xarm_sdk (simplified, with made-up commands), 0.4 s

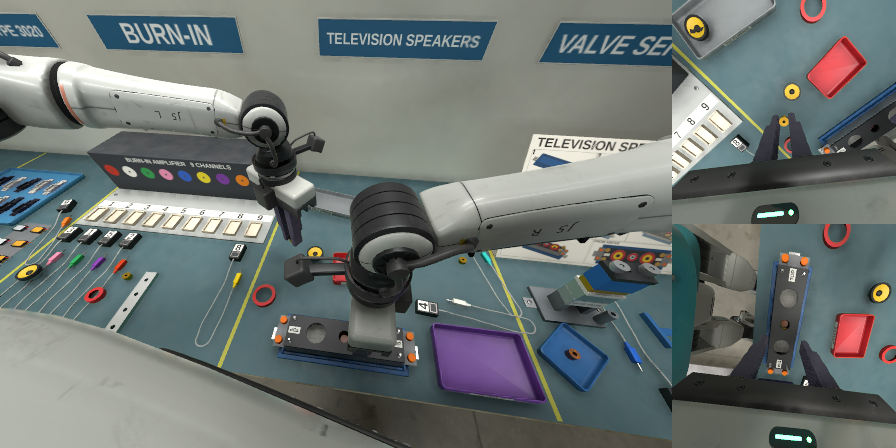R 278 22 97, 1 1 -100, 98 19 1, 60. L 419 216 105, 0 0 -100, -38 -93 0, 17. Base. Camera 145 25 497, 64 21 -74, 31 -95 0
right.set_servo_cartesian([278.2, 22.4, 96.5, 179.6, -0.2, 100.7])
right.set_gripper_position(397)
left.set_servo_cartesian([419.4, 215.6, 104.9, 179.9, -0.2, -22.2])
left.set_gripper_position(112)
base.move(0.0, 0.0, 0.0)

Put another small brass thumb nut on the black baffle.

right.set_servo_cartesian([303.5, -74.1, 96.7, 180.0, 0.1, 99.6])
right.set_gripper_position(201)
left.set_servo_cartesian([370.5, 126.0, 105.0, 179.7, 0.0, -9.4])
left.set_gripper_position(80)
base.move(-0.1, 0.1, 0.0)
